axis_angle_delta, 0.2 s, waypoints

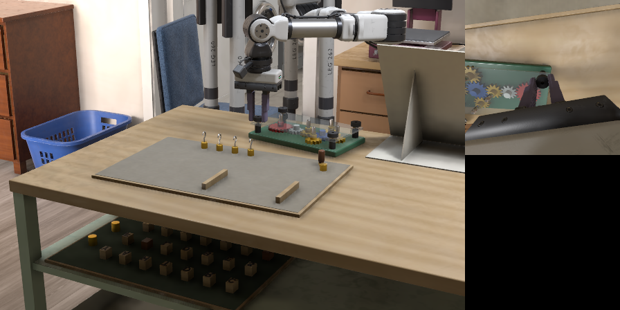R 584 -275 60, 0 0 -100, -65 -76 0, 23. Base. Camera 2339 -992 604, -89 33 -32, 35 94 -1

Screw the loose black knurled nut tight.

position: 0.0 0.1 -0.1; rotation: 0.00 0.00 -1.00 29.5; gripper: 0.0
base: 0.0 0.0 0.0
